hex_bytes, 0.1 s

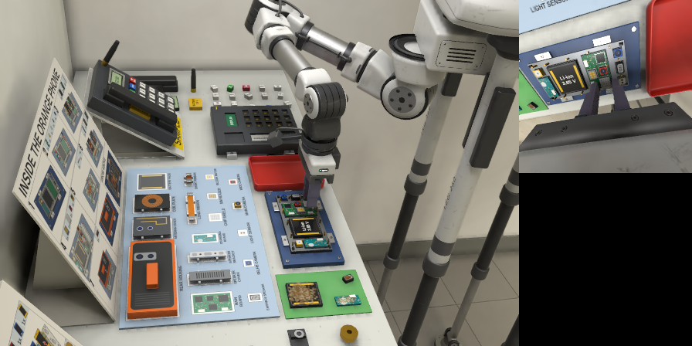R 156 727 934, 0 100 -1, -16 1 99, 24. Base. Camera 777, 4 58 81, 100 -7 0

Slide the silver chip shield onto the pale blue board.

7FD7FF8147F1802801C82800800800
